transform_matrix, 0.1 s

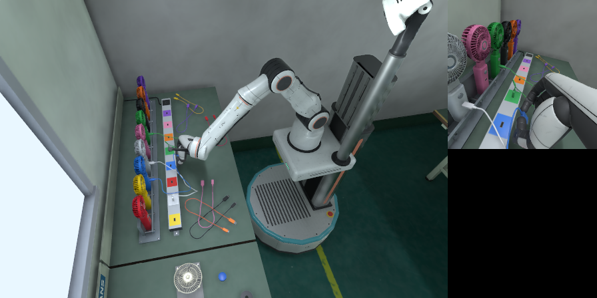R 702 -77 70, 40 -8 -91, -14 -99 3, 2, tips 24 50 154, 26 82 157, 9 64 89, -14 61 79, -31 60 72. Base. Camera 669 787 1137, -15 -62 -77, -97 24 -1
matrix: 0.906 -0.136 0.400 0.702 -0.113 -0.990 -0.081 -0.077 0.408 0.028 -0.913 0.070; gripper: 0.002; thumb: 0.024 0.050 0.154; index: 0.026 0.082 0.157; middle: 0.009 0.064 0.089; ring: -0.014 0.061 0.079; little: -0.031 0.060 0.072
base: 0.000 0.000 0.000

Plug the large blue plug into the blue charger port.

matrix: 0.839 -0.142 0.526 0.715 -0.111 -0.990 -0.091 -0.075 0.533 0.018 -0.846 0.082; gripper: 0.000; thumb: 0.025 0.056 0.152; index: 0.027 0.076 0.154; middle: 0.009 0.063 0.090; ring: -0.014 0.062 0.079; little: -0.030 0.059 0.073
